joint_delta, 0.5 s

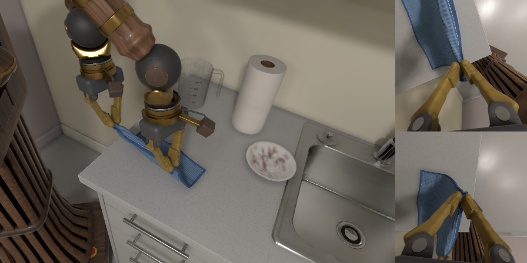R joints 143 -12 -12 102 15 -36 39, 498 -272 145, 11 -14 -98, -79 -61 0, 1. L joints 124 -8 64 94 -61 -53 36, 384 -125 145, 11 -14 -98, -79 -62 0, 1. Torso joints 446. Camera 421 -599 560, 26 68 -69, 96 -24 13

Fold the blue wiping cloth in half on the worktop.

R608511466459468349481499 L566501596414588366448499
